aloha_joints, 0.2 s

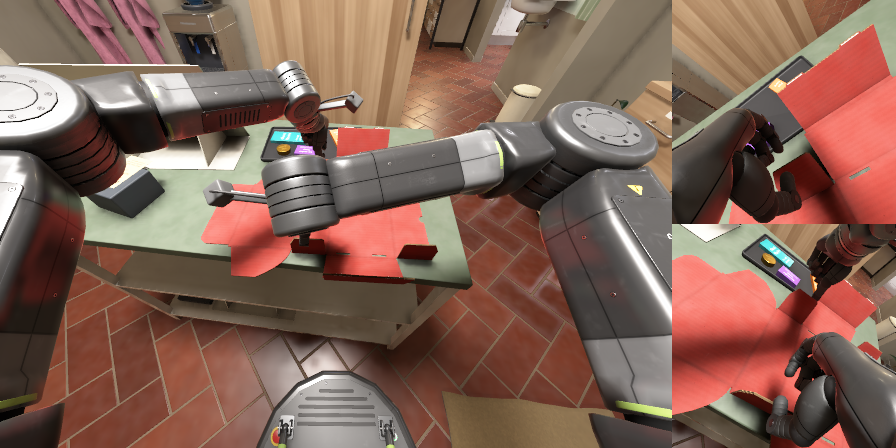R joints 109 10 -90 115 62 -96 108, 438 59 85, 1 7 -100, 100 -7 0, 13, tips 17 27 106, 17 67 108, 6 43 74, -10 40 66, -21 39 59. L joints 116 15 -110 70 81 -55 59, 685 39 86, 0 -7 -100, -100 7 0, 14, tips 17 -27 106, 17 -67 108, 6 -44 79, -10 -40 66, -22 -39 59. Torso joints 169. Base. Head 0 41. Camera 169 1 442, 62 0 -78, 1 -100 0
[2.032, 0.269, -1.915, 1.218, 1.408, -0.964, 1.027, 0.14, 0.017, -0.027, 0.106, 0.017, -0.067, 0.108, 0.006, -0.044, 0.079, -0.010, -0.040, 0.066, -0.022, -0.039, 0.059, 1.902, 0.176, -1.566, 2.001, 1.077, -1.683, 1.889, 0.14, 0.017, 0.027, 0.106, 0.017, 0.067, 0.108, 0.006, 0.043, 0.074, -0.010, 0.040, 0.066, -0.021, 0.039, 0.059, 0.169, 0.000, 0.000, 0.000, 0.005, 0.716]

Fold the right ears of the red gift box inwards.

[2.038, 0.268, -1.907, 1.212, 1.417, -0.976, 1.015, 0.13, 0.018, -0.027, 0.106, 0.017, -0.066, 0.108, 0.006, -0.042, 0.077, -0.010, -0.040, 0.066, -0.021, -0.039, 0.059, 1.910, 0.179, -1.553, 1.996, 1.092, -1.690, 1.878, 0.14, 0.017, 0.027, 0.106, 0.017, 0.067, 0.108, 0.006, 0.043, 0.075, -0.010, 0.041, 0.066, -0.021, 0.039, 0.059, 0.169, 0.000, 0.000, 0.000, 0.003, 0.717]
